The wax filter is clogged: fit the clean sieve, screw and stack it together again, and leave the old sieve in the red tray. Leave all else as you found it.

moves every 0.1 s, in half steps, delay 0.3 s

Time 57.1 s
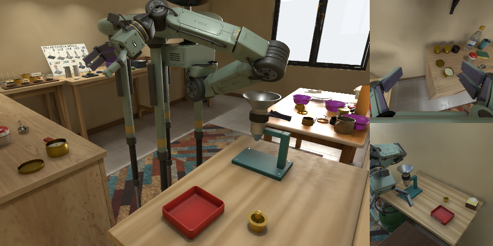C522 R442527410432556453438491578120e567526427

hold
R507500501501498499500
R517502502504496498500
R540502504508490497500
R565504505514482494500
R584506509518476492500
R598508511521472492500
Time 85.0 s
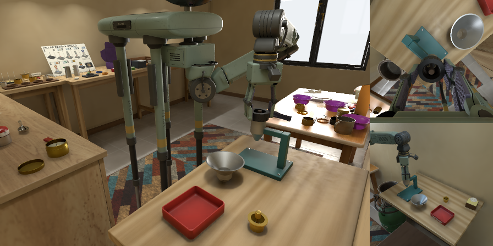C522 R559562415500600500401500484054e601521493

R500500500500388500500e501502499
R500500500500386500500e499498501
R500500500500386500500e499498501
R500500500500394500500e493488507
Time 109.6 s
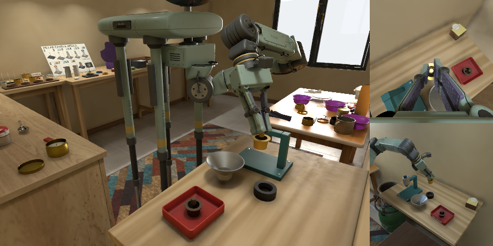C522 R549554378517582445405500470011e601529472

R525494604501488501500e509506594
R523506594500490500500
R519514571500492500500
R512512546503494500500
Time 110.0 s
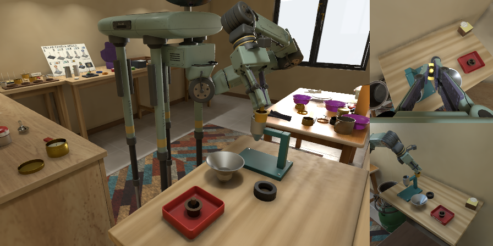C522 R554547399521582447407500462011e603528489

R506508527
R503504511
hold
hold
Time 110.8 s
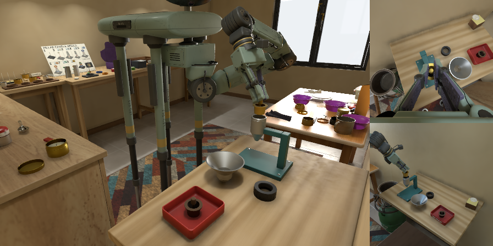C522 R559549416525582449410500456011e605532504

R499524499
R500528500
R500528500499500501500
R500524500
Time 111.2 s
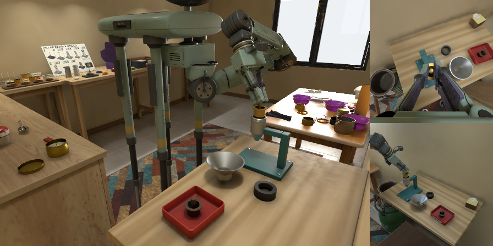C522 R559552416525582449410500456011e605533505

R500518500
R500510500
R500504500
hold
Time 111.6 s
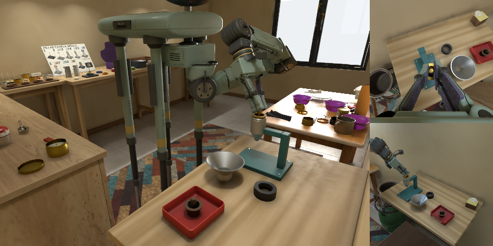C522 R559557416524582448410499456011e606536506

hold
R500502500500498500517
hold
R500502500500500500500
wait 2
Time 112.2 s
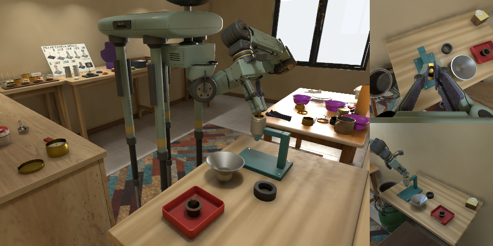C522 R559558416525582448410499456012e606536506

hold
hold
hold
R500492500
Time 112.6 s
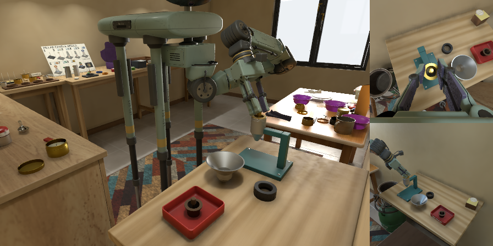C522 R559558416525582448410499456028e606536506

R500484497501498501500
R499482486503496506500
R497484473506490508540
R496498456509484514540
R496516442511480518540e494478435
R495534434512476522540e496488427
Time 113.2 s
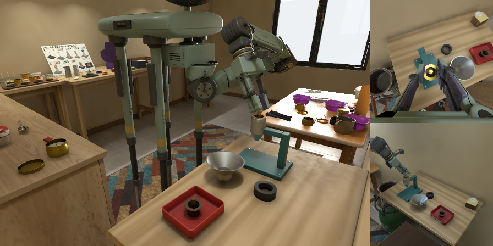C522 R558555415524583449411498455028e606534504

R494544435514472523533
R494550435515470522500
R494554435517472520500
R494556438517472520500
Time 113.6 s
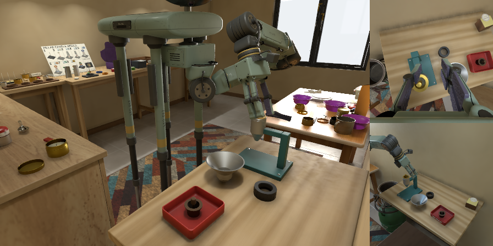C522 R558558403520589460419492442049e604529492

R496558442515470519500
R496562445516470518500
R495564446518470516500
R495564455518470513500
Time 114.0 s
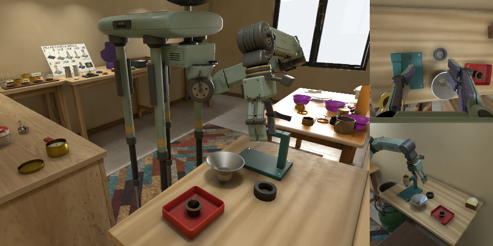C522 R556569390512596475434489425074e602529476

R497564462516472512500e487536443
R499556472513478509500
R498544482510484507500
R500524492507490504500
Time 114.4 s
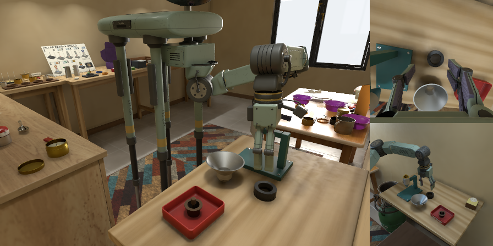C522 R555582379505599491454494411074e598533461

R500510497
R500504500
hold
hold
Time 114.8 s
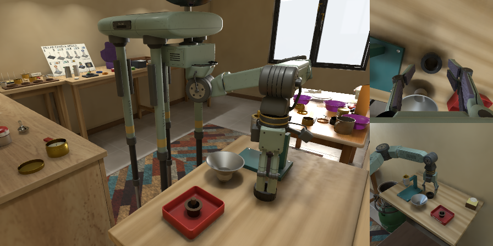C522 R555591375500600500466500406074e597538454

hold
R500506500500498500496
R500514500
R500526500
R500532500
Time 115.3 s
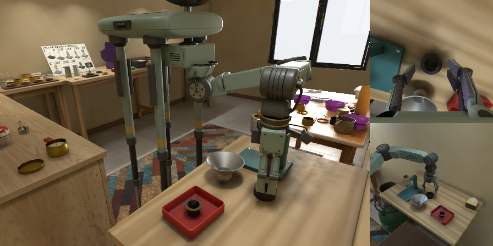C522 R555592375500600500466500406074e597539454

R500532500
R500524500499500501474
R500514500
R500506500
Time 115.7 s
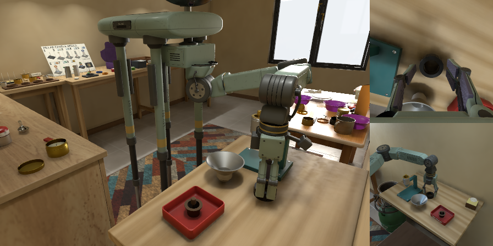C522 R555597375500600500467500406070e597541454

hold
hold
hold
R500492500
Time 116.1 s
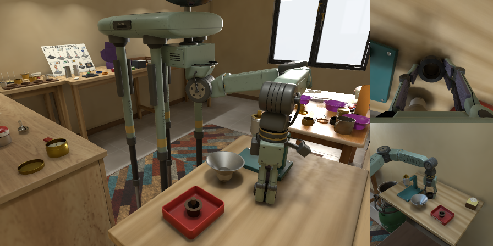C522 R555600375499600500467499406055e598542454

R500480500500498500500
R500454506500492500500
R501432511500484500500
R502410518500476500500
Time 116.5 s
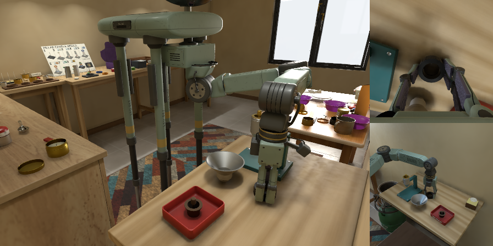C522 R554600375499600500467499406054e598542454

R503400524500472500500
R503394532501468499500
R503396541503468500500e492448533
R504402549501468501500e493452540
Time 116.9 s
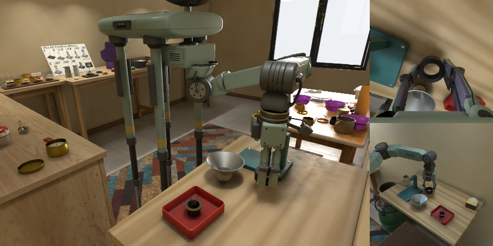C522 R555586377500600499477499403054e597535457

R506406559501466501500e494450551
R505416569500466500500e497452562
R505434578501468501500
R509460589501468501500
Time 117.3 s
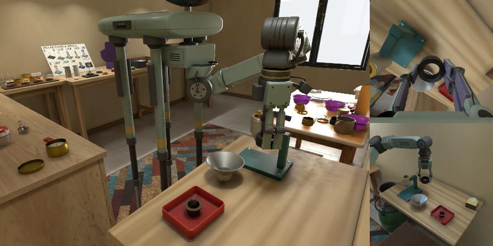C522 R556565385500600499500499400054e595523464

R510482593503468500500
R508504577503474500500
R506516562503480500500
R503518538501488501500
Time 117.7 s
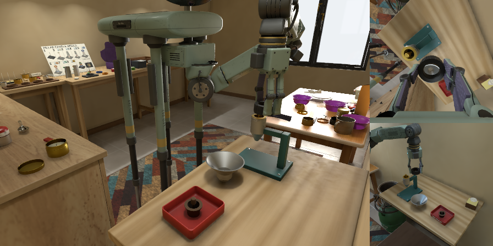C522 R557550402500600499525499403054e596515480

R502510518
R500504506
hold
hold
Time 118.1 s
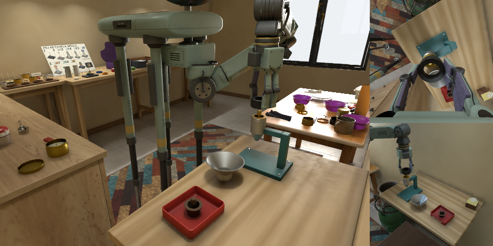C522 R559552415500600499539499408054e597514493

R500500500500498500500
hold
R500500500500500500500
hold
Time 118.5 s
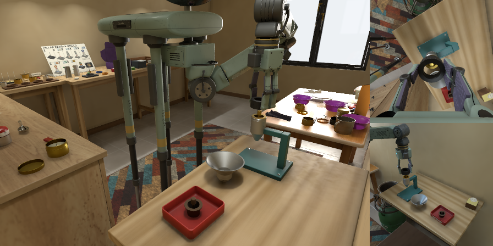C522 R559552416500600500540500408054e597514494

R501504499
R500510500
R500518500e506512497
R500522500e508516497
R501526499
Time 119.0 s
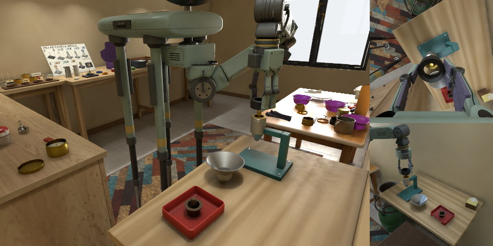C522 R559553415500600500540500408054e597514494

R500526500
R500526500
R500520500500502500500
R500512500500504500500
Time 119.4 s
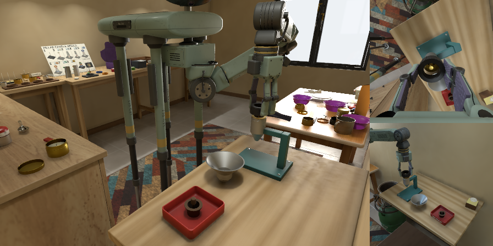C522 R559558415500600500540500408054e599517494

R500506500500514500500
R500504500500544500500
R500504500500576500500
R500504500500598500500e524556468
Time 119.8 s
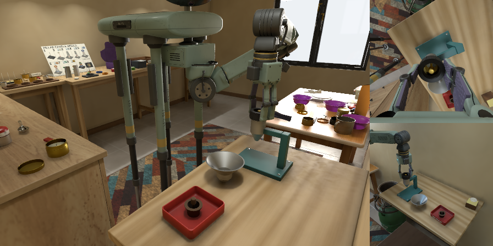C522 R559561415500600500538500407054e600519494

R500504500500612500500e519546474
R499504499500616500500e508522485
R499504499500616500500e503508497
R500504500500616500500e500500503
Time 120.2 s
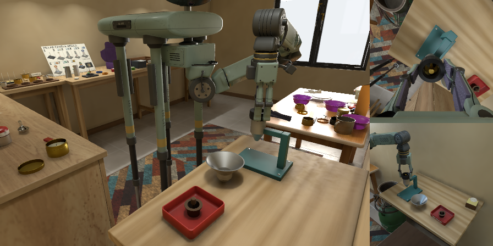C522 R559561415500600500482500402054e603526490

R500504500500616500500e503506497
R500504500499614499500e503508497
R499504499499616499500e500502500
R500504500500616500500e499496504
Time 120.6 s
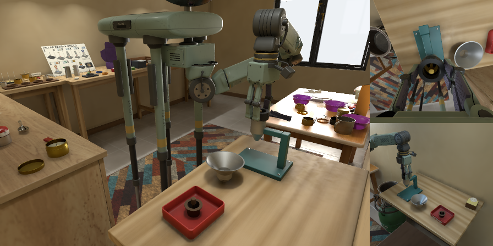C522 R559561415500600500415500447054e604528489

R500504500500616500500e499498499
R500504500500616500500e500500500
R500504500500614500500e499496501
R499504501499616499500e501506496
